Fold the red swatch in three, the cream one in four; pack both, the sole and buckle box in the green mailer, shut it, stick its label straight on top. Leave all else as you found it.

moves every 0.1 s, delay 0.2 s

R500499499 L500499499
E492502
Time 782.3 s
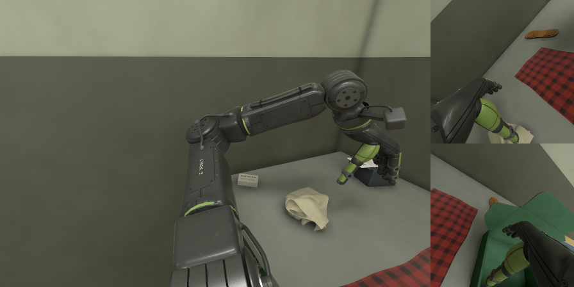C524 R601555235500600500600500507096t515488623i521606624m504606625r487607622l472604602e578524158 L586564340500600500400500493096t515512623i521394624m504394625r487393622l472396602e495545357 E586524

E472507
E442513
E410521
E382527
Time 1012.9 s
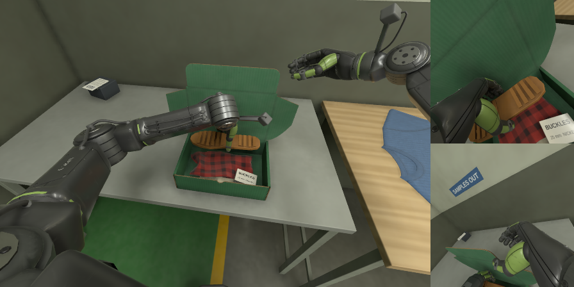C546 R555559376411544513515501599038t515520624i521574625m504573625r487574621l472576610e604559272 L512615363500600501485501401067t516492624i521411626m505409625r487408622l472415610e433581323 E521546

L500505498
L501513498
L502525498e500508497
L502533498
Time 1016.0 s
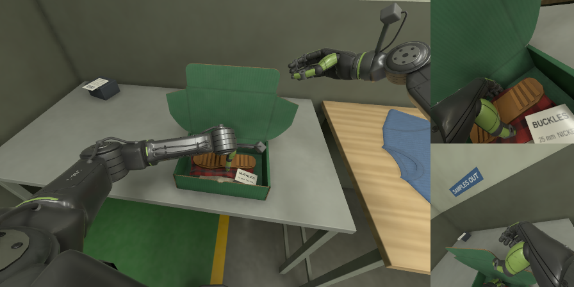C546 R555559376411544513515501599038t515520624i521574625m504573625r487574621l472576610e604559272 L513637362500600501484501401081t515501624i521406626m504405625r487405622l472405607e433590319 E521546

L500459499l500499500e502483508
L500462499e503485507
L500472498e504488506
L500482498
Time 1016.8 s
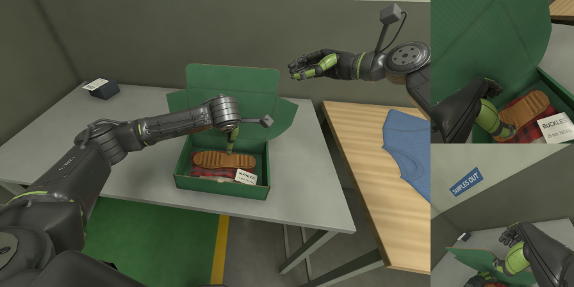C546 R555559376411544513515501599038t515520624i521574625m504573625r487574621l472576610e604559272 L513616362500600501484501401079t515500624i521406626m504406625r487405622l473406608e434580323 E521546

R500497498 L498496498500500499500t500491500i500507500m500508500r500508500l500508502
R500493498 L492488497500500496500t500487500i500511500m500512500r500511500l500512502
R500488498 L482477495499500492500t500488500i500510500m500512500r500511500l500513501
R499483497 L469464490498500486500t500489500i500510500m500512500r500512500
R498480497 L459454485497500481500t500490500i500511500m500505500r500511500l500501499
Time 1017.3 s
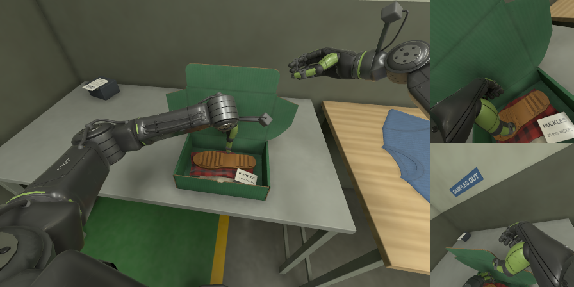C546 R555556376411544513515501599038t515520624i521574625m504573625r487574621l472576610e604558272 L509611361506600500484501401058t515489624i521416626m504417626r487416622l473419610e428579322 E521546

R498480497 L453453480496500478500t500497500i500505500m500505500r500505500l500503500
R499483497 L450456478496500477500t500498500i500504500m500504500r500503500l500503500e429476458
R501489497 L449459480496501476500i500502500m500502500
R502494497501500500500 L451460486495501475500t500489498i500508499m500503499e436461437
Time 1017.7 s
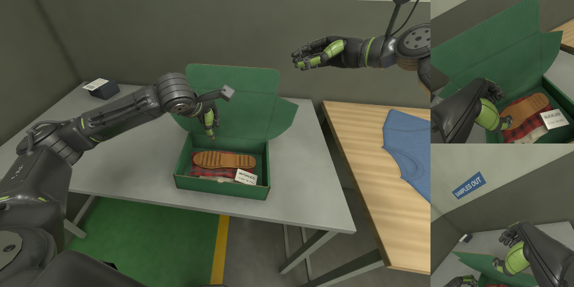C546 R555549375411544513515501599038t515520624i521574625m504573625r487574621l472576610e604553273 L494594354533594496484501401043t515482624i521425626m504424626r487425622l473422609e400572309 E521546

R501502497 L457462500495501475500t500494499i500504499
R501507497 L463462516495501474500t499500500i500499500m500501500
R502512498 L472464536496500476500t500504501
R502516498 L481468552497499478500
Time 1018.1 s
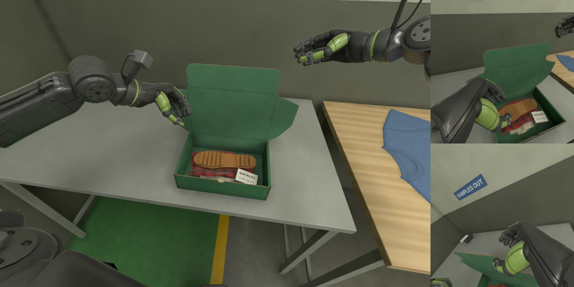C546 R556549375411544513515500599038t515520624i521574625m504573625r487574621l472576610e605554273 L473575353568573488483500401033t515476623i521430625m504427625r487426622l473424609e379554285 E521546

R501518499e503509496 L492475559497500482500
R501517498e503509496 L498478561498500485500t500501500
R501512497501501500500e503506498 L502484548498500489500
R501508496 L503488531499500493500
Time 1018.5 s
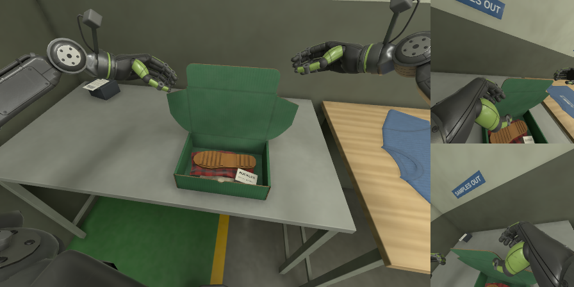C546 R556556374411544513515501599038t515520624i521574625m504573625r487574621l472576610e606558271 L468562378586550486484500401037t515479624i521427626m504427625r487426622l473424609e388566298 E521546

L502492514500499497500
R500500496 L501497503
hold
hold
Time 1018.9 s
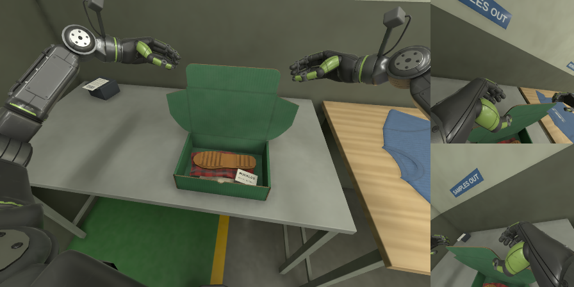C546 R556559374411544515516500599038t515520624i521574625m504573625r487574621l472576610e607560269 L469559387589544486484500401038t515480624i521427626m504427625r487426622l473424609e395569305 E521546

hold
hold
hold
R501499498 L502498498
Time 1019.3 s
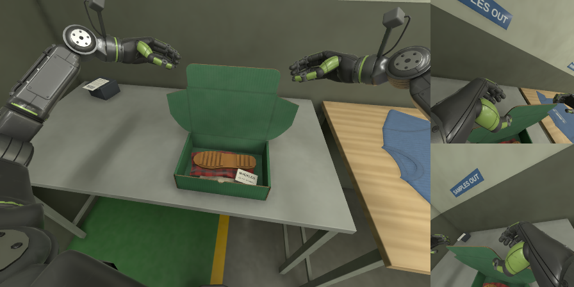C546 R556559374411544515516500599038t515520624i521574625m504573625r487574621l472576610e607560270 L469559388589544486485500401038t515480624i521427626m504427625r487426622l473424609e395569305 E521546

hold
R501499498
L501499498
hold
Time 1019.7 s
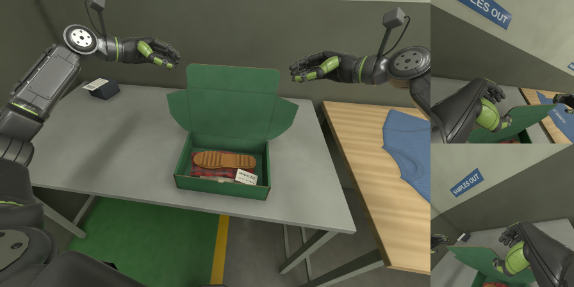C546 R556559374411544515516500599038t515520624i521574625m504573625r487574621l472576610e607560270 L469559387589544486484500401038t515480624i521427626m504427625r487426622l473424609e395569305 E521546

R501499497 L500499497 B501501500
R500499495 L500499495 B503501500
R499499492 L499498492 B506501500
R499499489 L499498490 B509502500
R500499488 L500499488 B511503500
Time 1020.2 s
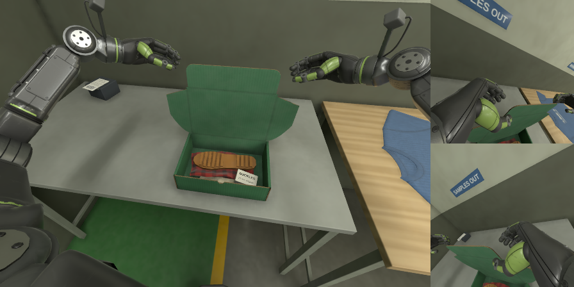C546 R556559372411544515516500599038t515520624i521574625m504573625r487574621l472576610e609560269 L469559386589544486485500401038t515480624i521427626m504427625r487426622l473424609e394569304 E521546

R499500489 L499499489 B511502500
R498499490 L499498490 B509501500
R500498492 L500498492 B506501499
hold
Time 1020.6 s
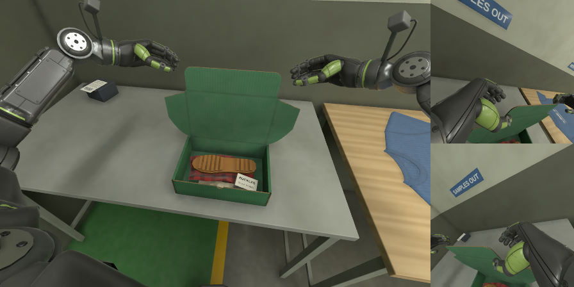C546 R555560367411544515516500599038t515520624i521574625m504573625r487574621l472576610e612560264 L468559381589544486485500401038t515480624i521427626m504427625r487426622l473424609e390568299 E521546

hold
R500498497
hold
hold
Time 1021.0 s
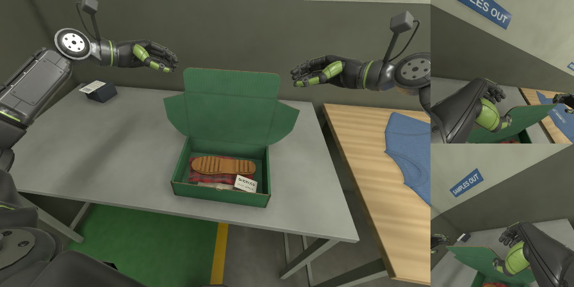C546 R555559367411544515516500599038t515520624i521574625m504573625r487574621l472576610e612560265 L468559381589544486485500401038t515480624i521427626m504427625r487426622l473424609e390567300 E521546

R497501500 L504501499
R492503500 L508503497
R486506501 L515506496
R481507502500499500500 L520508495
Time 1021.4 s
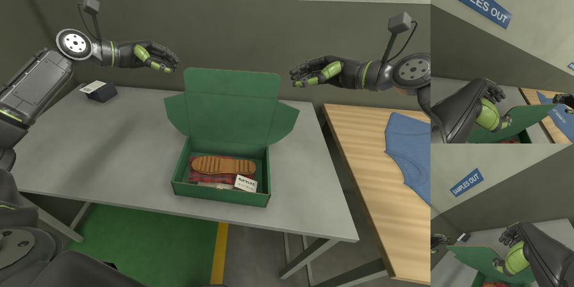C546 R553560368411544515516500599038t515520624i521574625m504573625r487574621l472576610e612561265 L470560381589544486484500401038t515480624i521427626m504427625r487426622l473424609e390568300 E521546

R478509503 L521509495500499500500
R479509504 L520509496
R484507502500499500500 L516507496
R490504500 L511504497
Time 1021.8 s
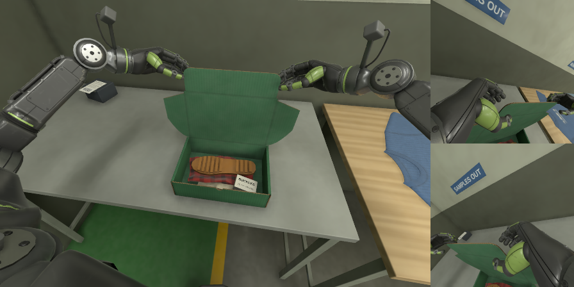C546 R543565370411544513515500599038t515520624i521574625m504573625r487574621l472576610e608562268 L479565379589544487485500401038t515480624i521427626m504427625r487426622l473424609e392570302 E521546

R496501499
L502499498
hold
Rt500504500i500495500m500496500r500496500l500496500 Lt500495500i500506500m500505500r500506500l500504500
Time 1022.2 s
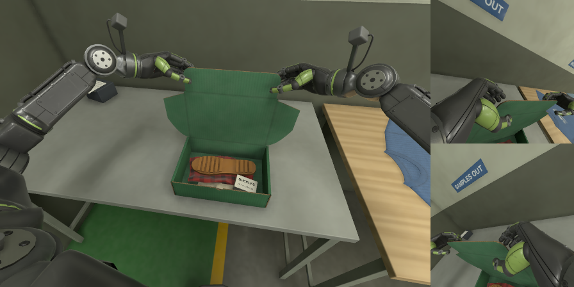C546 R541566370411544513514500599038t515520624i521574625m504573625r487574621l472576610e607563270 L481566379589544487485500401038t515480624i521427626m504427625r487426622l473424609e393571302 E521546

hold
Ri500495500m500496500r500496500l500496500 Li500506500m500505500r500506500l500504500
Rt500503500i500495500m500496500r500496500l500496500 Lt500496500i500506500m500505500r500506500l500504500
Ri500495500m500496500r500496500l500495500 Li500506500m500505500r500506500l500505500
Rt500503500i500495500m500496500r500496500l500495500 Lt500496500i500506500m500505500r500506500l500505500
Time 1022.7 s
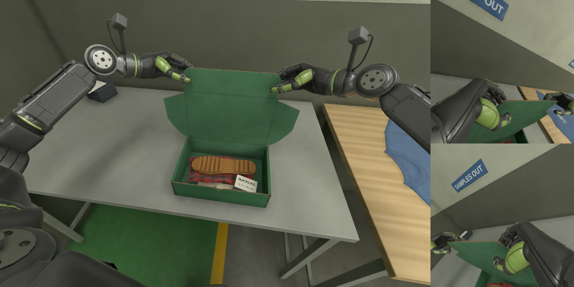C546 R541566370411544513514500599030t515524624i521568625m504569625r487570621l472572610e607563270 L481566379589544487485500401027t515475624i521433626m504432625r487432622l473428609e393571302 E521546

Rt500503500i500495500m500496500r500496500l500494500 Lt500496500i500506500m500505500r500506500l500505500
Ri500495500m500496500r500496500l500494500 Lt500496500i500506500m500505500r500506500l500505500
Rt500503500i500495500m500496500r500496500l500494500 Lt500496500i500506500m500505500r500506500l500506500
Rt499503501i500494500m500496501r500496500l500494500 Lt500496500i500507500m500505500r500506500l500506500
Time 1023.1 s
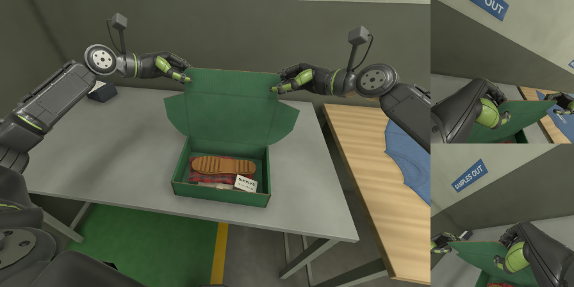C546 R541566370411544513514500599020t516527624i521561626m504563625r487564621l472564610e607563270 L481566379589544487485500401014t515470624i521442626m504440625r487441622l472436609e393571302 E521546

Rt499503501i500494500m500496501r500496500l500494500 Lt500496500i500506500m500505500r500506500l500506500
Rt500504500i500494500m500495500r500496500l501493500 Lt500496500m500505500l500506500
Rt500506500i500494500m500494500r500496500 Lt499495500m500505500l500506500
Rt500506500i500499500m500494500r500495500 Lt500499500i500502499m500502500r500502499l500505500
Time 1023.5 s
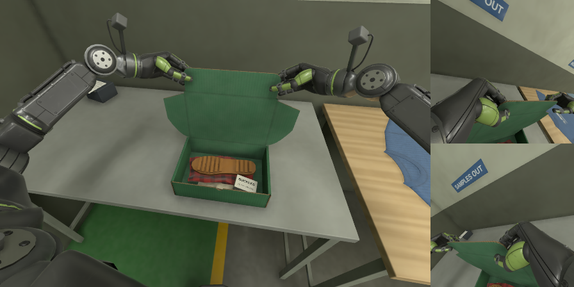C546 R541566370411544513514500599010t515531625i521555626m504558626r487559621l472556610e607563270 L481566379589544487485500401003t516466624i521449626m504446626r487448622l472443610e393571302 E521546

Rt500506500i500499499m500494500r500495500 Lt501489496i500508497m500502498r500505499l500506500
Rt500506500r500495500 Lt502477491i499513495m500504497
Rt500506500m500499499 Lt504468485i498515493m500506496r500503500
Rt501511496i500493498m500496497r500495500l500496500 Lr502505498
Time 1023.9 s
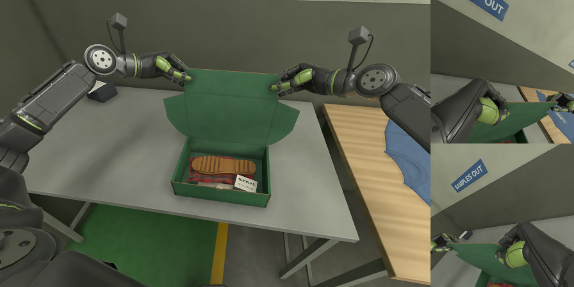C546 R541566370411544513515500599001t515537625i521553626m504553626r487554621l473553610e607563270 L481566379589544487485500401000t515465624i521452625m504449624r487451622l472449610e393571302 E521546

Rt502522490i499487495m500492495r501496499 Lt504469486i497517492m501506498
Rt504530484i499482492m501489494r501494497 Lt503470486r502506497
Rm501490495r501494497 Lr501505497
Ri500483492r501495498
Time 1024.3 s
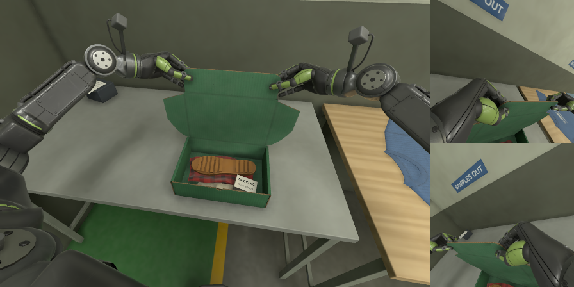C546 R541566370411544513514500599000t515539624i519552625m504552625r487552622l473550610e607563270 L481566379589544487485500401000t516463624i522451625m505451624r488451622l472451610e393571302 E521546

Rt504529486
L500498498
R501499498
hold
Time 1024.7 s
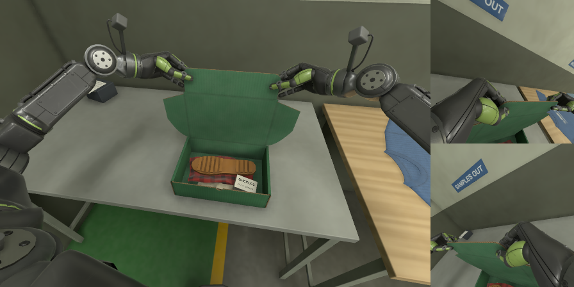C546 R541566370411544513514500599000t515539624i521551625m504552625r487551622l473549610e607563269 L481566379589544487485500401000t516463624i521451625m505451624r488452622l472451610e393571302 E521546

hold
R501499499506500499500 L500499500506500499500
R501501500513500498500 L500500501513500498500
R500503497521500498500 L499502497521500497500m500505497r500503499
R499505493527500497500e503530488 L499505494526500496500
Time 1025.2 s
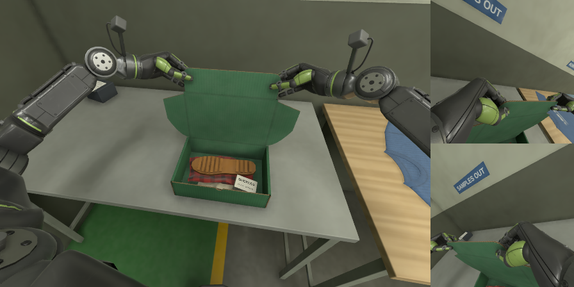C546 R541566371412544517514490598000t516540624i521552625m504551625r488550621l473549610e607566269 L481566380590543491485510402000t516464624i521451625m505452624r488453621l472451610e392572301 E521546

R499506493523501496500e500530489 L500506494523500497500
R499506495516500497500t500528486i498480490m501492496e496526493 L500507496516500498500
R500506498508499499500 L500507498508500500500i497521490r501501500
Rt499526487i498478490
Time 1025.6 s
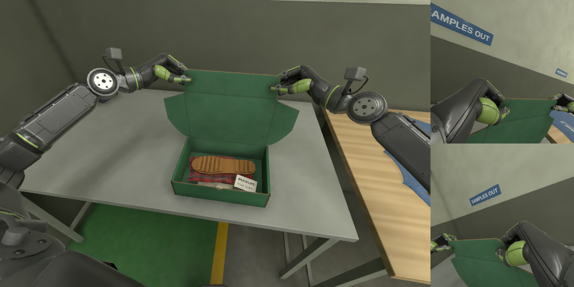C546 R541567370414539532513457589000t518541624i521554626m504551625r488548620l473549610e608577266 L481566379592539505487543411000t519462624i522449626m505452623r488455620l472451610e390579297 E521546

R500505500 L501506501t499472487
hold
R500505499500500499500 L501506500500500500500
R499505499503500499500t498526487i498477489m500492496 L501506500503500500500
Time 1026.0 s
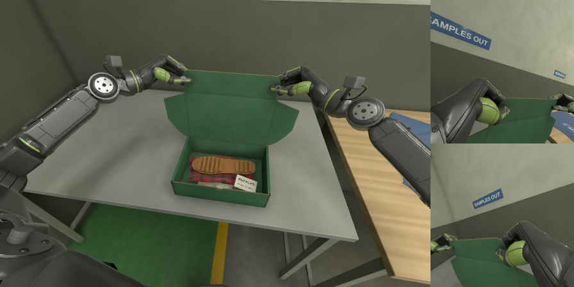C546 R541567370414539532513456589000t518542623i521555626m504551625r488548620l473549610e607579265 L481566379592539506487544411000t519462624i521449626m505452623r489456620l472451610e390580296 E521546

R499504499506500498500 L501505499507500500500
R499504499511500498500 L501504499512500499500t498473487
R499503498515500497500 L501504499515500498500
R499502498514500497500 L501503499514500498500
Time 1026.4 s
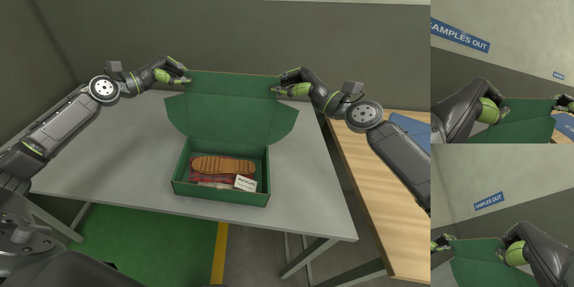C546 R541567370415536538513444582000t518541624i522555626m504550625r488547620l473549610e605584264 L481566378593536511488556418000t519462624i521449626m505453623r489456620l472451610e392585295 E521546

R499501498510499498500t496525487i497476489m501494497 L501503499510500499500
L501502500505500500500t497472487i497523489m500503498
R500501498502500500500 L501502500
hold
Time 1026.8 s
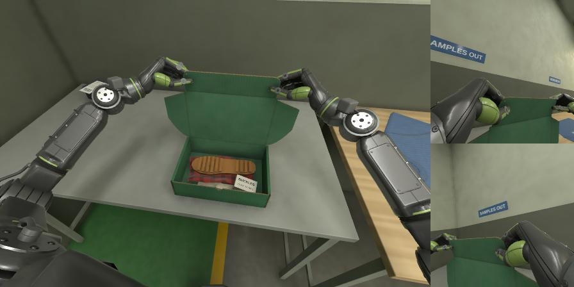C546 R541567369415533541511435575000t518542623i521555627m504549625r488547620l473549610e600593263 L481566378593533515489565425000t519462624i521448626m505453623r489456620l472451610e397594293 E521546

Lt495472487m500502499
R500501499 L501502500502500500500
R500502499504499499500t495524488i498475488m501495497 L501503500505500499500e507510499
R500503499509500498500 L501504500509500499500
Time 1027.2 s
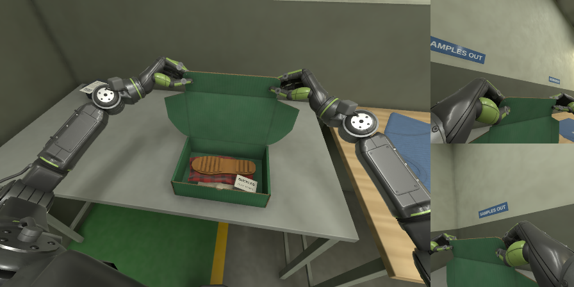C546 R541567369415533542511434574000t518542623i521555627m504550625r488547620l473549610e599593263 L481566378593533515489566426000t519462624i522448626m504453623r489456620l472451610e398595293 E521546

R500505499516500498500 L501505500516500498500
R500506499520499497500 L501507500521499497500
R500506499518500497500 L501507500518499497500t494472487
R500505498513500498500 L501506500513500498500
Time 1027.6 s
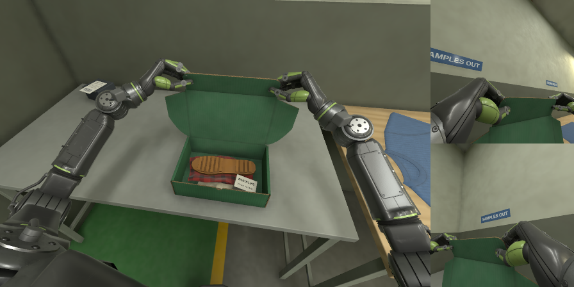C546 R541569370416526548509420559000t518541623i522555627m505550625r488547620l473549610e588603264 L481567378594526521491580441000t519462624i522448626m504453623r489456620l472451610e408606292 E521546

hold
R500501498502500500500
hold
Rt494524488i497475488m500495498
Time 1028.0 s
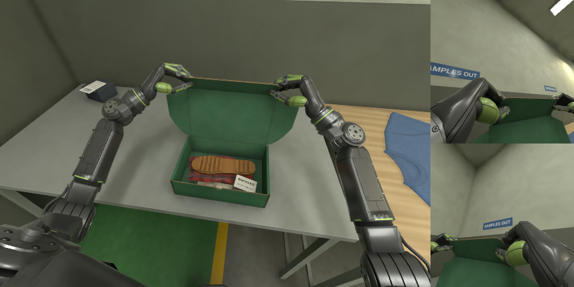C546 R541570370417522551508414550000t518541623i522555627m505550625r488547620l473549610e582606264 L481569378595522524492586450000t518462624i522448626m504453623r489456620l472451610e415611292 E521546

R500501498501499499500 L501501500502499500500t494473487
R500502498505499499500 L501502499505500499500
R500504498509500498500 L500505498510500499500
R500508497516500497500 L500508498517500498500
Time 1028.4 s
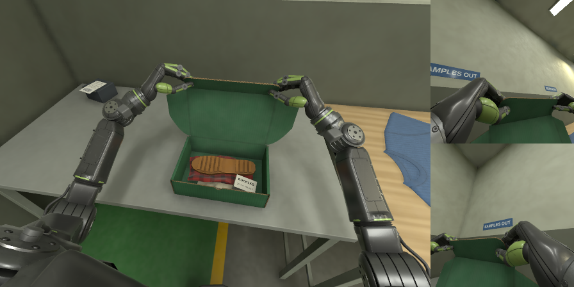C546 R541570369417520552507411545000t517541623i521555626m505550625r488547620l473549610e580607264 L481569378595520525493589454000t518462624i522448626m504452623r489456620l472451610e417613292 E521546

R500512496522499496500 L500511497523500496500
R500516497524499496500e481496511 L500514497525500496500t493473487m501504498
R500518497524500497500e491490513 L501516498525500496500
R500515497519500498500t494524489i498475488m500493497r501497499e498489511 L501512499519500497500r500502498
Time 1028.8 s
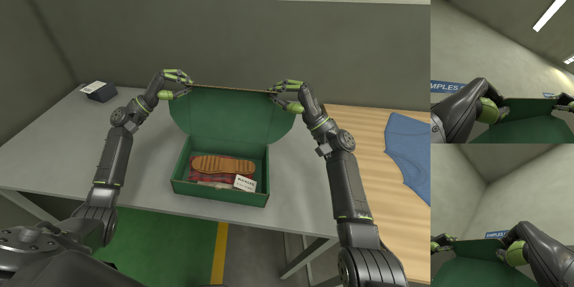C546 R541574369417509556502402519000t516541623i521554626m505551626r488548621l473549610e571608268 L481573377595509529497598481000t517462624i522449626m504452624r489455621l472451610e431618292 E521546

R500511498513500498500e502490509 L501508499512500498500
R500507498 L500503498507500499500
R500504498501499499500r501494497
L500498499
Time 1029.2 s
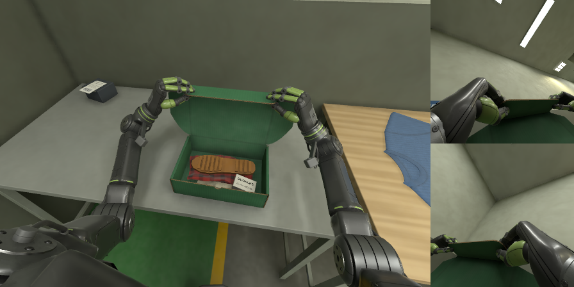C546 R541577368418498557500400498000t515541624i520553626m504552626r488550622l473549610e571604271 L481577377595499530500600502000t516463624i522450626m505451624r488453621l472451610e437618294 E521546

hold
L500499499
R500506497502500499500 L500504498503500500500
R500510497504500499500 L500509497505500499500
